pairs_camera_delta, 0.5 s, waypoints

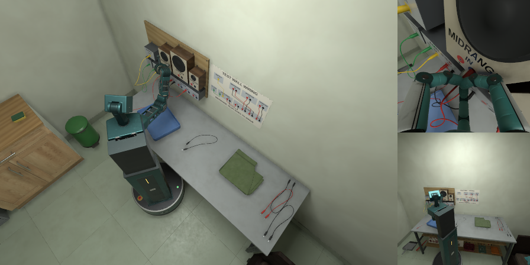R -274 -516 1724, 13 -27 96, 93 37 -2, 0, tips 0 -11 136, 0 0 133, -11 6 138. Base. Camera 1620, 0 -52 -86

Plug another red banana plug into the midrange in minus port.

position x=-2 y=+1 z=+0 rotation rx=-0.1 ry=-0.1 rz=-0.1 thumb thumb_x=+0 thumb_y=+6 thumb_z=-3 index index_x=-4 index_y=-3 index_z=-4 middle middle_x=+8 middle_y=-5 middle_z=-5
